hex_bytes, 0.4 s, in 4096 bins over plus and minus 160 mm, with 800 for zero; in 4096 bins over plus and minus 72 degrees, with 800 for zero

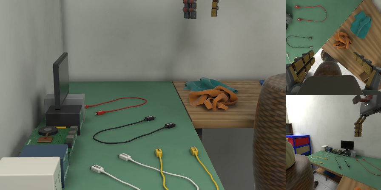R 207 103 1439, 0 100 0, 68 0 74, 132. Base. Camera 432, 0 26 97, 100 0 0

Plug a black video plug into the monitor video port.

83F7E08188017F980000080A7FE800
